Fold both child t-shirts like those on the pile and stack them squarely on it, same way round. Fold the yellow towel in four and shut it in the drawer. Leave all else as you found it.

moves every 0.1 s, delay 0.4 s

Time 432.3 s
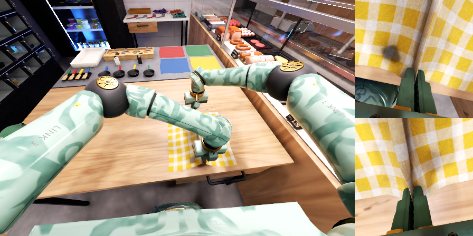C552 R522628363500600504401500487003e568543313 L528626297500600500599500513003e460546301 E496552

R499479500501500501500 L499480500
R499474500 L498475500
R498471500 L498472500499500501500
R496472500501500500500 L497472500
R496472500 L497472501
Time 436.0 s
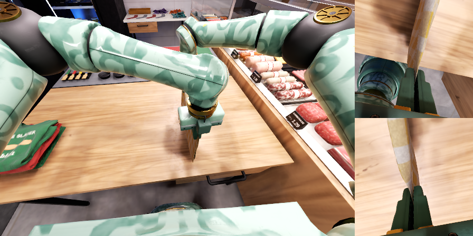C552 R508588367498599513401500487003e562521312 L515587300504600500599496513003e442519302 E496552

hold
hold
hold
hold
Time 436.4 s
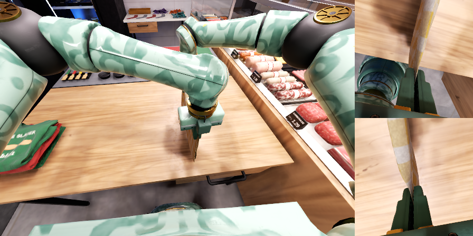C552 R508588367498599513401500487003e562521312 L515587300504600500599496513003e442519302 E496552

B500504501
B501514503
L498499499501500499500 B501525504
B501536506
L497499500500500499500 B501544508
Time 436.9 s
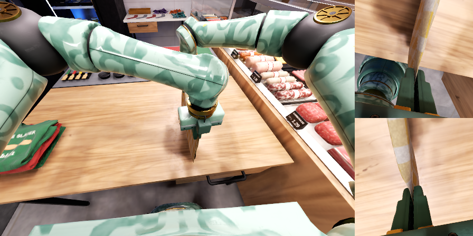C552 R508588367498599513401500487003e562521312 L515587300504600500599496513003e442519302 E496552

B502551510
B502555511
B502558511
B501558510
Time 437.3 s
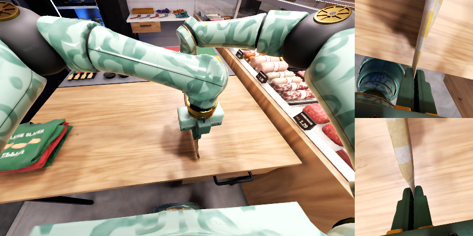C552 R508588367497599513401499487003e562521311 L515587300505600501599495513003e441518302 E496552

B501557510
B502552510
L501500499 B502545509
R502500500 B501536507
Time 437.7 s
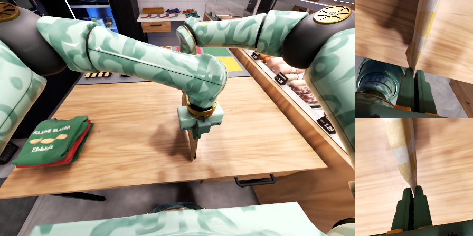C552 R508588367498599513401500487003e562521311 L515587301505600500599495513003e441519302 E496552

B501527505
B501516503
hold
hold
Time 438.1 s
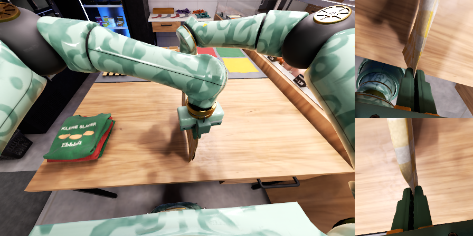C552 R508588367498599513401500487003e563521311 L516587301505600500599495513003e442519302 E496552

hold
hold
hold
hold
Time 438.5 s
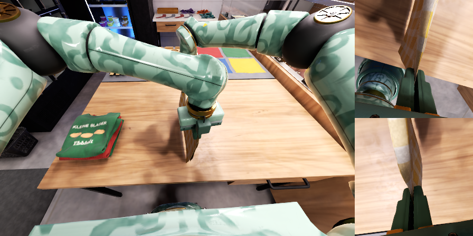C552 R508588367498599513401500487003e563521312 L516587300505600500599495513003e442519302 E496552

hold
hold
hold
hold
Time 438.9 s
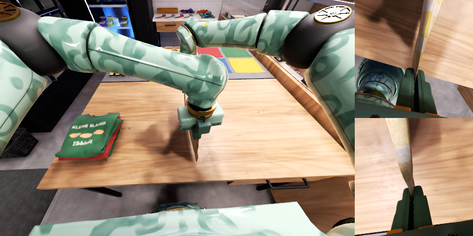C552 R508588367498599513401500487003e563521312 L516587300505600501599495513003e442519302 E496552

hold
R505499498 L504500498
R511499497500501500500 L508499497500501500500
R518499497 L513499496500501499500
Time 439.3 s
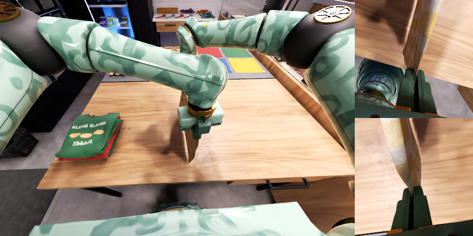C552 R508588367498599513401500487003e562521312 L515587300505600500599495513003e441519302 E496552

R522500496500501500500 L517500495500501499500
R523500495500502500500 L518500495501502499500
R523500495500502500500 L518500495501502498500
R523500495500502500500 L518500495500502498500
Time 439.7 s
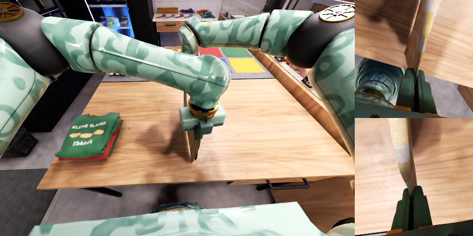C552 R510588366498599513401500487003e565520311 L517587300505600500599495513003e443519302 E496552

R523500495500502500500 L517500495500502498500
R524500495500502499500 L517500495500502498500
R523502496500503499500 L517502495500503498500
R518507497500503499500 L514507496501503497500
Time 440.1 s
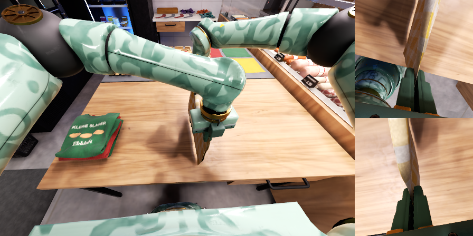C552 R520588364498599514401499490003e574519310 L525587298507600501599493510003e450519302 E496552

R512513498500502499500 L510512498501502496500
R505519498500502498500 L505518498500501496500
R499521499500501498500 L499521499
R492519499 L491519499500500498500
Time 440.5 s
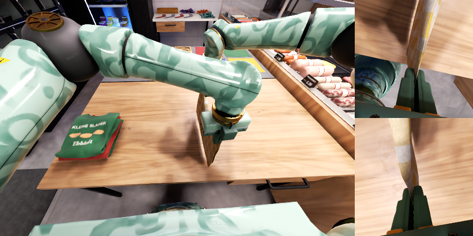C552 R530589363499599514400500493003e583518307 L532588296509600500599491507003e456521301 E496552

R486516499501500498500 L485516498
R481513499 L482514498e483511504
R480513498501500499500 L480513498
R481513499501500499500 L481514498500500499500
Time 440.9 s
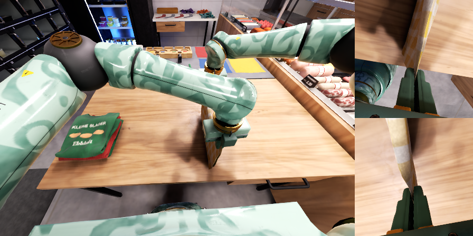C552 R533597362502599514400502496003e584522308 L535595296514599500599486505003e457527302 E496552

R482514499501500499500 L482515498
R482515499502500499500 L482515499499501499500
R483516499502500499500 L483515498499501498500
R483515499502499499500 L483515498499500498500
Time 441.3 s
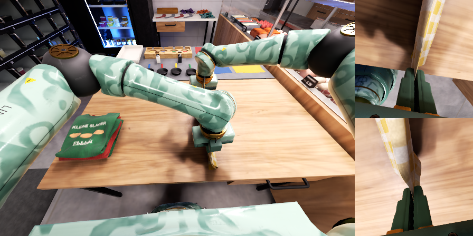C552 R526604362504599515400504496003e578525310 L528602295515599501599485505003e449532304 E496552

R483515498 L483515499499500498500
R483515498502500499500 L483515499499500498500
R484515499 L483515498499500498500
R483514499502500499500 L483515498499500498500
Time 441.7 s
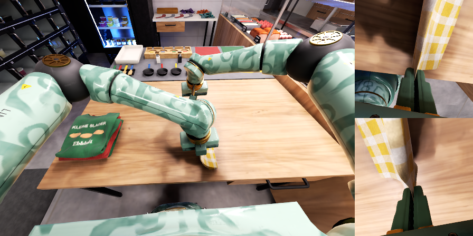C552 R518611362506598517400506496003e570530312 L520609295518598500598482504003e441537305 E496552

R483515499 L483515498499500498500
R483514499502500499500 L483514499500500497500
R482514499 L482514499500501497500
R482513499501500499500 L482513498499501497500
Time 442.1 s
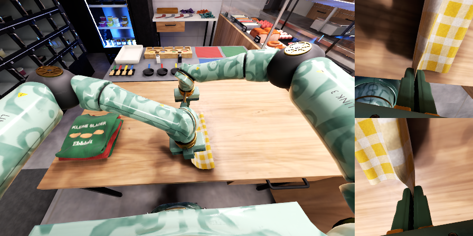C552 R511618361507598519400508496003e562534313 L512616295521598498598479504003e432543304 E496552

R482513498501500498500 L482513498499500496500
R482512498 L482513498499500496500
R482512499501500499500 L481513499499500496500
R482513499501500498500 L482513499499500495500
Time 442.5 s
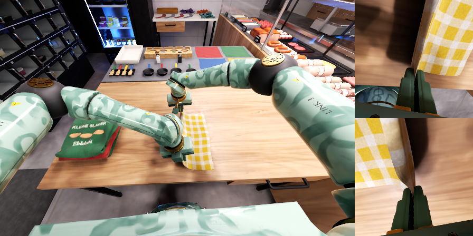C552 R503624361509597521401510496003e553540313 L505623294525597497597475504003e422549302 E496552

R483512499501500497500 L483512498499500494500
R487510499 L487509499500500495500
R491507499501499499500 L491507499500500496500
R496503500
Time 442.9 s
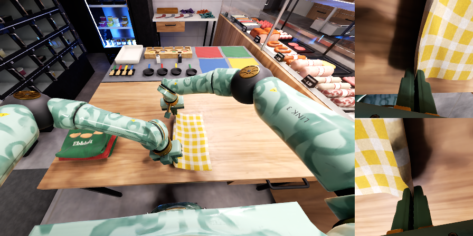C552 R495630360511597522401512496003e543546311 L496629294530595496595470504003e411554297 E496552

R499500500500500499500
hold
hold
R500499500501500501521 L500499500500500500522
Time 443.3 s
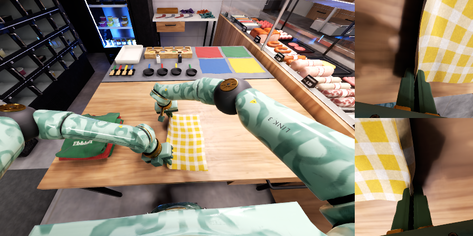C552 R489635360514596523401515496003e534551308 L490634294538593495593463504003e402559292 E496552

R499499500 L499499500
R494499500500500503500 L494499499500500503500
R488499499500500506500 L488499499500501506500
R485498499501500509500 L485499499500501509500
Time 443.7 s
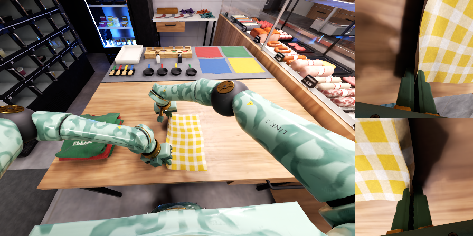C552 R489635360515596523401516496003e533552307 L490634294538592495593462504003e401559291 E496552

R485497499501500511500 L484498499499500511500
R484494499501500512500 L485494499499500511500
R485490499500500511500 L485490499500500511500
R489484499500500510500 L488484499500500512500
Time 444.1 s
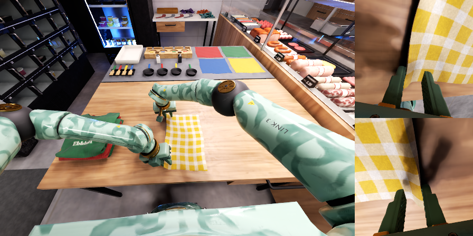C552 R486635360510597523401511496024e533552307 L487633294534594494594467504025e401557292 E496552

R493478499500500509500 L493478499499500512500
R500471500499500506500 L501472500499500511500
R508468500498499501500 L508469501499500509500
R514468499496499498500 L514469501
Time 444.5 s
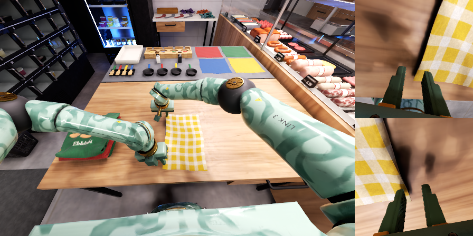C552 R479632360493597524400494496024e538551309 L480631293518598494598482504025e403550295 E496552

R518473499496500497500 L518472500500500502500
R512484500497500497500 L512483500
R504495500 L504495500
hold
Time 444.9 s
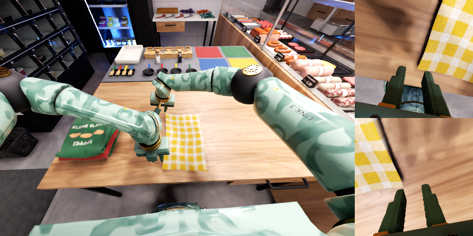C552 R479621360485596523401486496024e545544312 L480619293502600493600498504025e412538300 E496552

hold
hold
hold
hold
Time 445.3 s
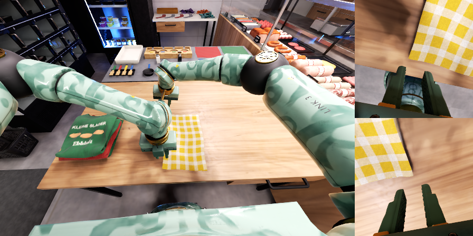C552 R483613360489598519401489496024e548538313 L485612294500600493600500504025e417531301 E496552

R501500499 L501500500
hold
R501499500
L500499499
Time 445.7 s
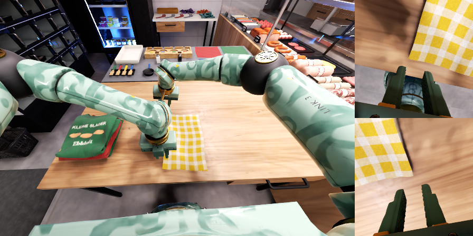C552 R483613360489598519401489496024e548538313 L485612294500600493600500504025e417531301 E496552

hold
L498499500500502500500
L494499501500506500500
L490498502501511499505
L486496503501515499500
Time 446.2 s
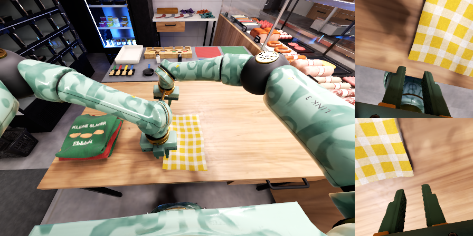C552 R484613360489598519401489496024e549538313 L485612294500600493600500504025e418531301 E496552

L483496504501517499504
L483497504501518499500e480506493
L485497504501518499504
L486497505501518499500
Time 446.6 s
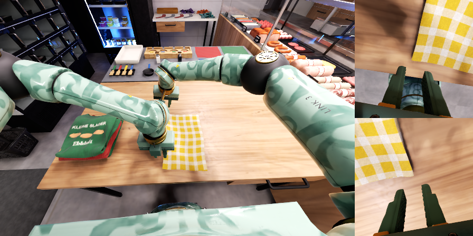C552 R484613360489598519401489496024e548538313 L483611294500600494600500495029e415532300 E496552

L486496505501518499504
L487497504501517499500
L488498505500517499503
L489498505501518499500
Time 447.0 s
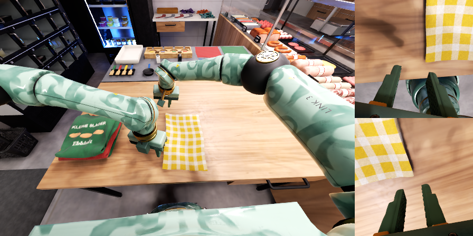C552 R484613360489598519401490496024e549538313 L475610296500600495595498468037e406533297 E496552

L490498506501518499505
L490498506501518499500
L490498506501517500505
L490498507501517500500
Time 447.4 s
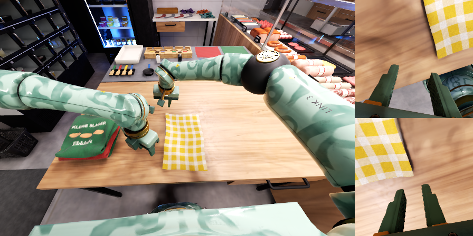C552 R484613360489598519401489496024e549538313 L469608299500600496582497443044e400534294 E496552

L491498507501518499504
L492498506502518499500
L493498507502518500505
L494499508501518500500
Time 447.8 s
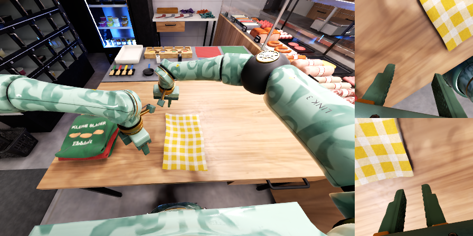C552 R484613360489598519401489496024e549538313 L465608301500600497564498423054e395535291 E496552

L495499507501516500503
L497500504501512500500
L499500502501507499500
L500499501
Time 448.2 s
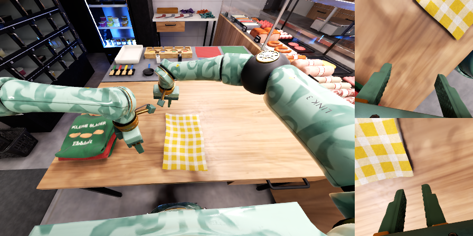C552 R484613360489598519401490496024e549538313 L461607305500600499540499408063e392537289 E496552

hold
hold
hold
B498499498
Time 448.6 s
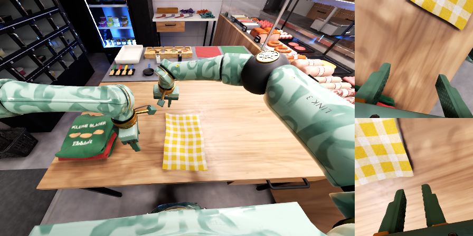C552 R484613360489598519401489496024e549538313 L460607307500600500522500402066e391538288 E496552

B494494492
B487488483
L502499499500500501500 B480483475
B474478468
B468473460
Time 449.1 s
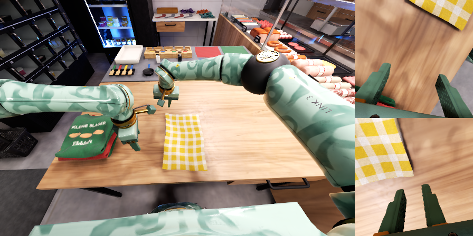C552 R484613360489598519401490496024e549538312 L460607307501600500522500402066e391538287 E496552

B464470455
B461467451
B459466449
L500499499 B457465447
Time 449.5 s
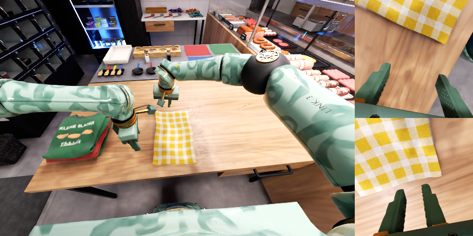C552 R484613360489598519401490496024e549538312 L460607307500600500522500402066e391538288 E496552

B457465447
B459466449
B461468452
B465471456
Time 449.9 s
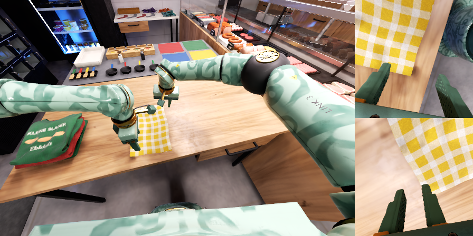C552 R484613360489598519401489496024e549538312 L459607307500600500522500402066e391538288 E496552

B470475462
B476480469
R499500500500500500500 B481484476
R499500500 B488490485
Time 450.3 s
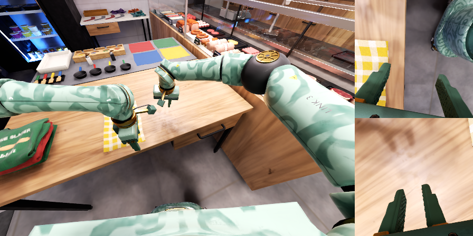C552 R484613360489598519401489496024e548538313 L459607307500600500522500402066e391538288 E496552

hold
hold
hold
hold
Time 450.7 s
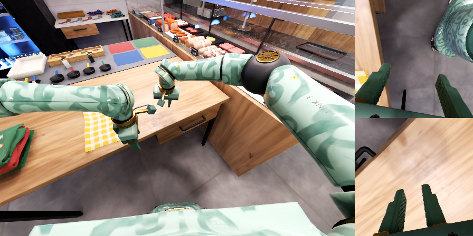C552 R484613360488598519401489496024e549538313 L459607307500600500522500402066e391538288 E496552

hold
hold
hold
hold
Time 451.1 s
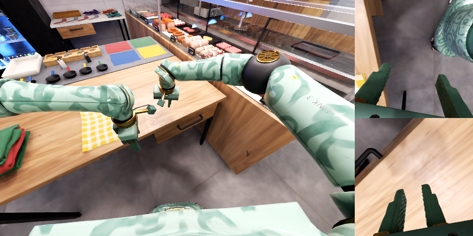C552 R484613360489598519401489496024e549538312 L460607307500600500522500402066e391538288 E496552

R499500497499500501500
R493503492497501505500
R486507485494503510500
R478509478490505515500e508512500
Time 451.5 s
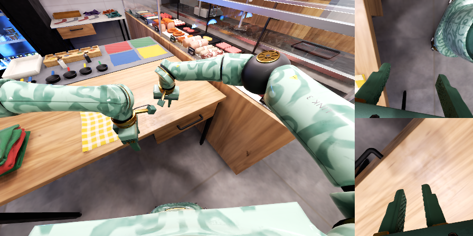C552 R484613360489598519401489496024e549538313 L459607307500600500522500402066e391538288 E496552

R472508471485508520500e510515500
R466504466482511525500e514522500
R462498464478515529500e518527498
R462488465474519532500e520531496
